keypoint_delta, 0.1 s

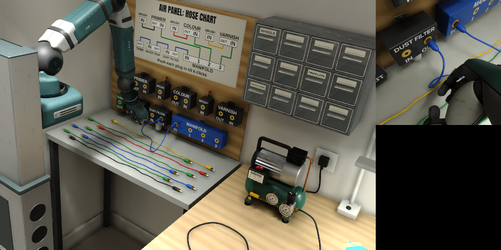R -166 805 1674, -36 79 49, 87 47 -13, 11, tips 18 28 106, 17 66 108, 7 43 74. Camera 897, 4 43 90, 100 -10 0

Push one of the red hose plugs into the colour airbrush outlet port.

R471502516493510479496504491t500500500i500500500m500500500
